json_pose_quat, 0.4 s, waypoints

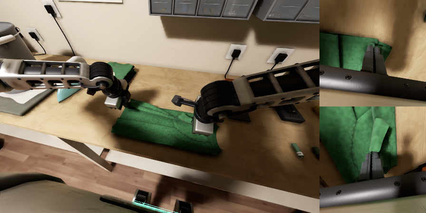R 369 -69 67, 32 0 -95, 95 0 32, 2. L 427 242 40, 32 0 -95, 95 0 32, 2. Base. Head 12 49. Camera 116 16 428, 64 14 -75, 21 -98 0
{"right": {"position": [0.369, -0.069, 0.067], "rotation": [0.117, 0.698, 0.697, 0.116], "gripper": 0.002}, "left": {"position": [0.427, 0.242, 0.040], "rotation": [0.115, 0.698, 0.698, 0.112], "gripper": 0.002}, "base": [0.000, 0.000, 0.000], "head": [0.209, 0.856]}

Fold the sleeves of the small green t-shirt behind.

{"right": {"position": [0.361, -0.069, 0.040], "rotation": [0.130, 0.696, 0.695, 0.128], "gripper": 0.004}, "left": {"position": [0.424, 0.242, 0.030], "rotation": [0.127, 0.696, 0.695, 0.127], "gripper": 0.003}, "head": [0.209, 0.857]}
